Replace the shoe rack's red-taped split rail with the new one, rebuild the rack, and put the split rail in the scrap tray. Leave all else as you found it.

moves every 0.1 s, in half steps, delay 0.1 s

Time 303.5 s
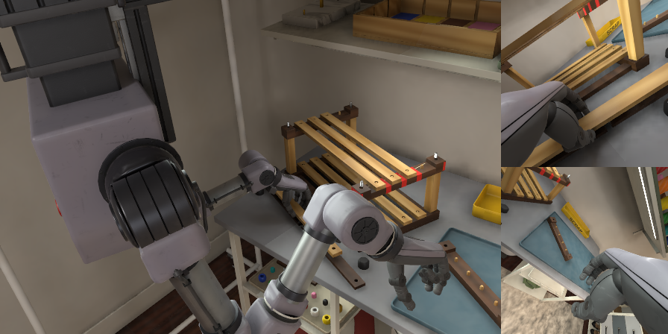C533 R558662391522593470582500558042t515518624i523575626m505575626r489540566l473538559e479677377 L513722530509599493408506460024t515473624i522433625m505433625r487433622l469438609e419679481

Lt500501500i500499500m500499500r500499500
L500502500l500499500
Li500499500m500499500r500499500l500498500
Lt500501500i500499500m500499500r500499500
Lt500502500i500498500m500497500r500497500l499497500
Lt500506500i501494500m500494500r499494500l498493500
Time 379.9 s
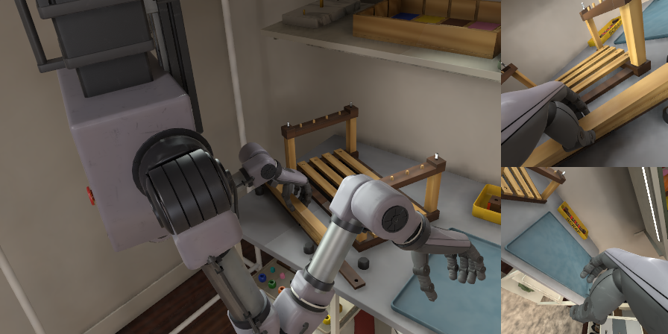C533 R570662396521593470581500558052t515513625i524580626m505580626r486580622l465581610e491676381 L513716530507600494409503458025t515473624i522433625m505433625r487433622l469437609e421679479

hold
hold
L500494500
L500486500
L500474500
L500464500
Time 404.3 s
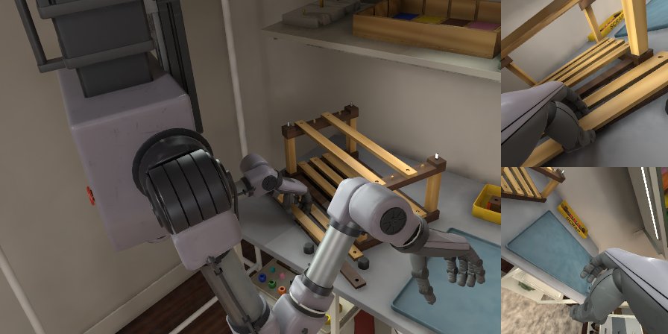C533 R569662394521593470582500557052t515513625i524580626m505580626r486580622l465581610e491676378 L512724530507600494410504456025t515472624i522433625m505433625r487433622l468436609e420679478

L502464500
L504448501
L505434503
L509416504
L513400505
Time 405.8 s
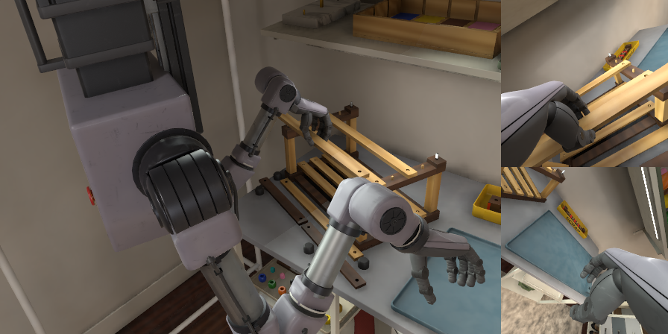C533 R569662394521593470582500557052t515513625i524580626m505580626r486580622l465581610e491676378 L532664538507600494410503457025t515472624i522433625m505433625r487433622l468436609e458672494

L600504546500502498500
L602514548
L601520550
L599522549
L598524549500500498500
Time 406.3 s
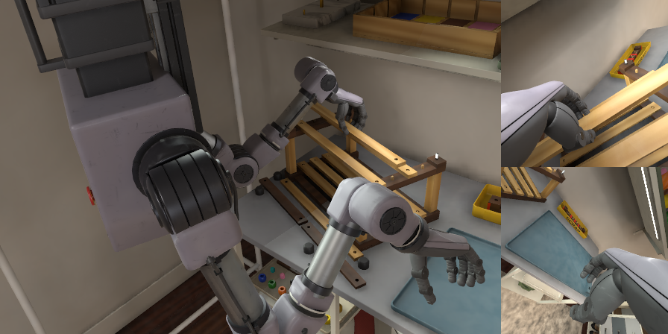C533 R569662394521593470582500557052t515513625i524580626m505580626r486580622l465581610e491676378 L558666551506600493409503458025t515472624i522433625m505433625r487433622l468436609e474660504

L590524545
L574524537
L552524524
L526522512
L509516504
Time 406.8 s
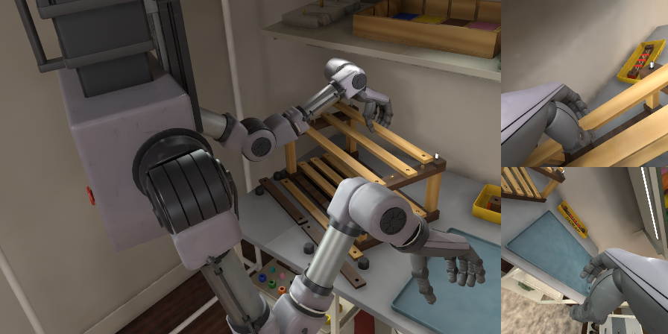C533 R569662394521593470582500557052t515513625i524580626m505580626r486580622l465581610e491676378 L577672560506600493409503458025t515472624i522433625m505433625r487433622l468436609e486646511

L502512500
L500506500
hold
hold
hold
L500502500500502500500
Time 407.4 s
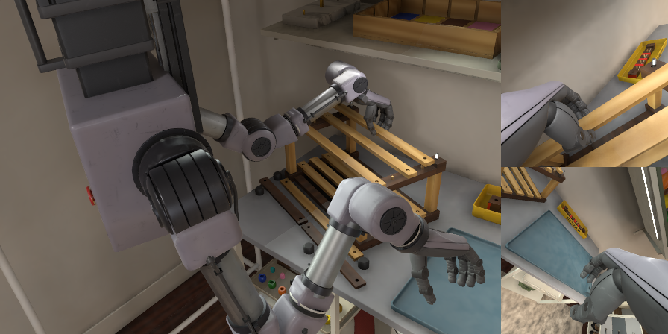C533 R569662394521593470582500557052t515513625i524580626m505580626r486580622l465581610e491676378 L577674561507600494409504458025t515472624i522433625m505433625r487433622l468436609e486646511

L500504500
L500508502498502500500
L500510502
L500514502498502500500
L500516500
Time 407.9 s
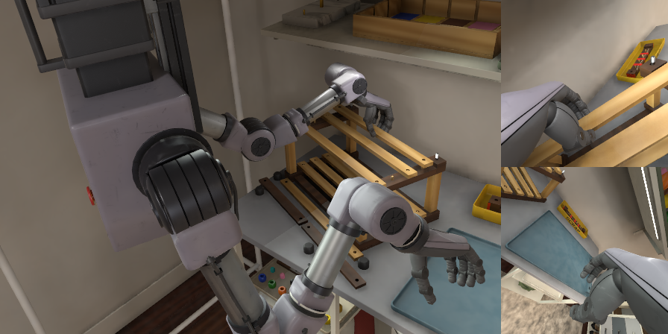C533 R569662394521593470582500557052t515513625i524580626m505580626r486580622l465581610e491676378 L577676561507599493409503460025t515472624i522433625m505433625r487433622l468436609e486646512

L500516500
L500514500
L500508500
L500504500
hold
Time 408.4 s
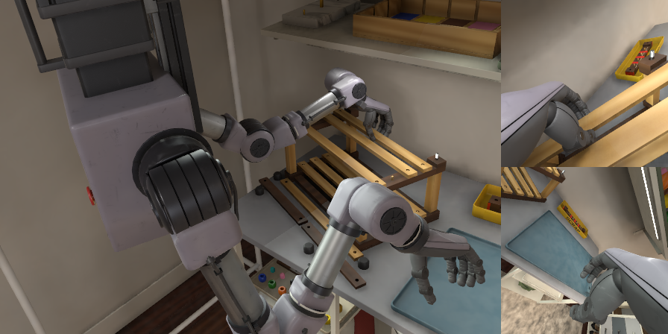C533 R569662394521593470582500557052t515513625i524580626m505580626r486580622l465581610e491676378 L577679561507599492408503460025t515472624i522433625m505433625r487433622l468436609e485647512

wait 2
Lt501488497i500507498m500503499r500502500
Lt501500500i500501500m500501500r500501500
Lt500501500i500499500m500499500r500499500l500499500
hold
Lt499500500i500499500m500499500r500498500l500498500
Li500499500m500498500l500498500
Lt500503500i500497500m500497500r500497500l499497500
hold
Lm500499500r500498500
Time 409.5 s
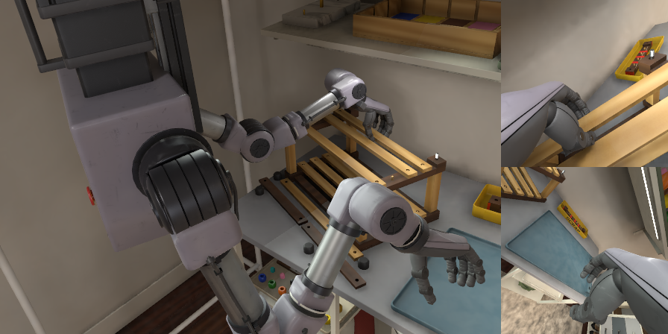C533 R569662394521593470582500557052t515513625i524580626m505580626r486580622l465581610e491676378 L577680561507599492408503460032t515476624i523429625m505429625r487430622l468433610e485647512

Lr500498500l500498500
Lr500499500
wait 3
L500492500
L500482500l500498500
L500474500l499496500
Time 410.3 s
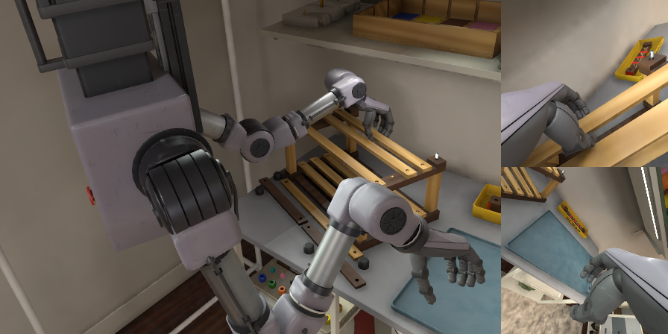C533 R569662394521593470582500557052t515513625i524580626m505580626r486580622l465581610e491676378 L577679561507599492408503460034t515478624i523428625m505429625r487428622l467431610e485647512

L498466500
L487468493
L469474483
L444484469
L421494459m500499500
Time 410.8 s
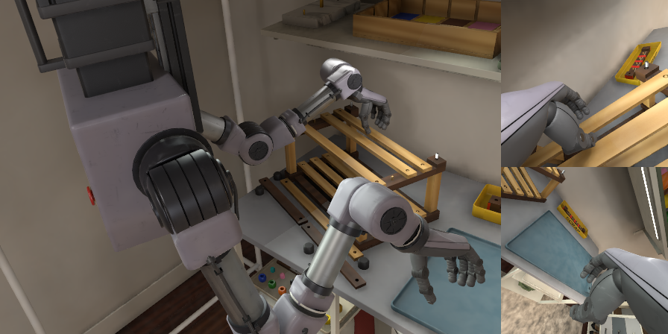C533 R569662394521593470582500557052t515513625i524580626m505580626r486580622l465581610e491676378 L573671558507599492408504460034t515478624i523428625m505429625r487428622l466427610e484648511

L408500454500498500500
L402500451
L401500449
L403500449500500502500
L403504449
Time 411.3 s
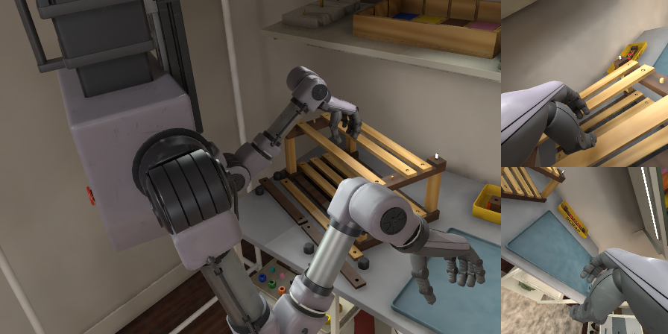C533 R569662394521593470582500557052t515513625i524580626m505580626r486580622l465581610e491676378 L548670546508599493409505459035t515478624i523428625m505428625r487428622l466427610e468665502

L405512448500498502500
L419528451502498502500
L436548457
L458572468
L480590481
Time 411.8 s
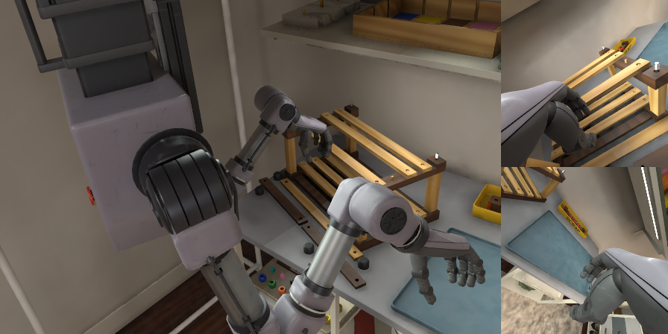C533 R569662394521593470582500557052t515513625i524580626m505580626r486580622l465581610e491676378 L527677533508600494410505458035t515478624i523428625m505428625r487428622l466427610e451675486

L496602491
L503610497
L505610497
L505608497
L504596499500498498500
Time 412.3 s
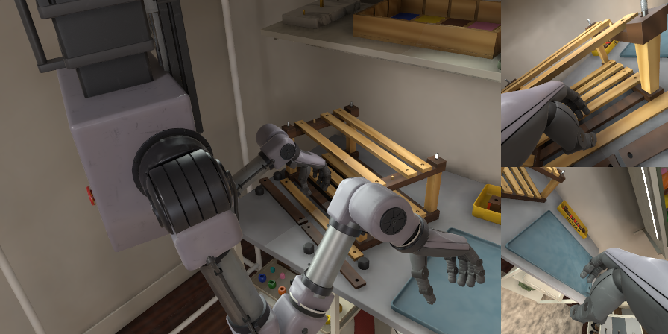C533 R569662394521593470582500557052t515513625i524580626m505580626r486580622l465581610e491676378 L526705531507600494409504458035t515478624i523428625m505428625r487428622l466427610e438678480

L504580501
L502552500
L502526500
L500508500
L500502500
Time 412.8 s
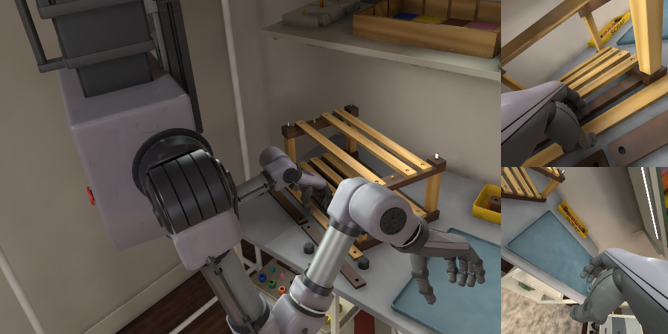C533 R569662394521593470582500557052t515513625i524580626m505580626r486580622l465581610e491676378 L527721531508600494410504457035t515478624i523428625m505428625r487428622l466427610e434678479

hold
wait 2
L500506500
L500514500
L498522502
L498526502t500499500i500502500m500501500r500502500l500501500
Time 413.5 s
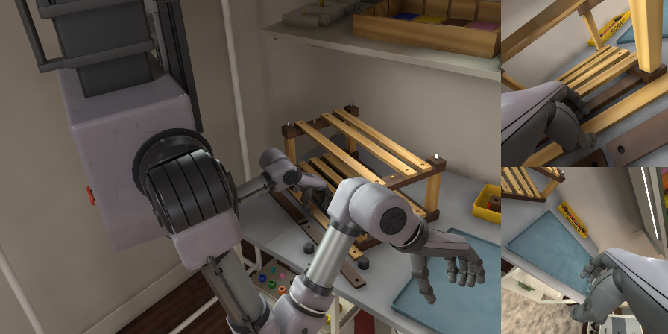C533 R569662394521593470582500557052t515513625i524580626m505580626r486580622l465581610e491676378 L527722531508600494410504457035t515478624i523428625m505428625r487428622l466427610e434678480

L500524502t500496500i499506500m500504500r501506500l501505500
L500516500t500492500m500506501l502508500
L498516498t500491500i499505500r501506500l501505500
Lt500502500i499506500m500495502r501506500l501505500
Lt500493498i500504499m500498501l501504500
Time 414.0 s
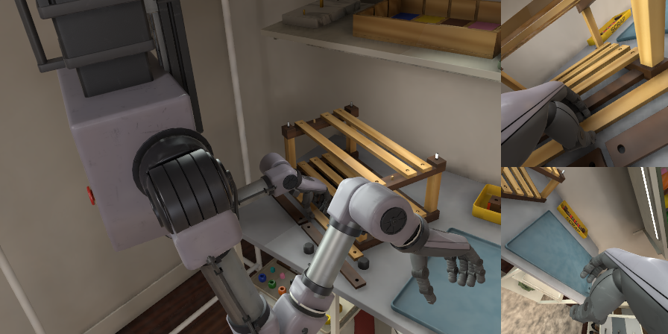C533 R569662394521593470582500557052t515513625i524580626m505580626r486580622l465581610e491676378 L527725532509599495410506457025t515474625i522434626m505436624r488434622l468433610e433678480

Lr500502499
Li500501499r500502499
hold
L495512497t501493499r500501500
L495508497
L493504496
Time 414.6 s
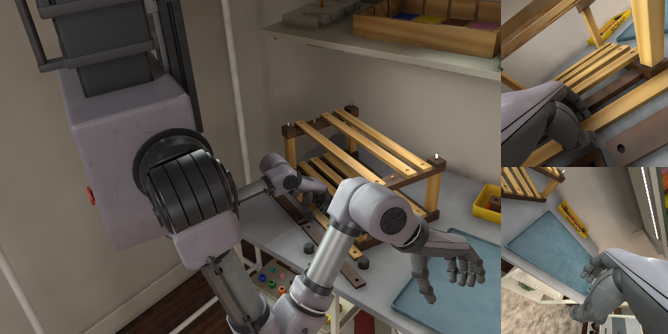C533 R569662394521593470582500557052t515513625i524580626m505580626r486580622l465581610e491676378 L527725532509599495410506457023t515474624i522436625m505435624r488436622l469437610e433678480

L491504494497502503500t501493499i500503500m500501501l500501500
L491504494t500496499m500502500
L493506496t500501500i500501500m500501499r500501500
L495508497t500503500i500498500r500500499l500499500
Lt500504501m500499500r500499500l500498500
